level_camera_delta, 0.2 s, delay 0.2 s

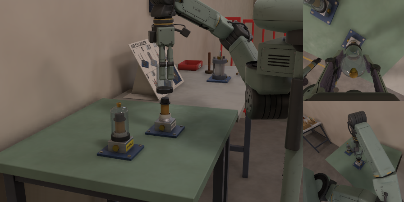R 37 229 1135, 1 100 0, -17 0 99, 51. Base. Camera 434, -1 28 96, 100 2 0

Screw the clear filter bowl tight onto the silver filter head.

R500510499500492501492 B500500500
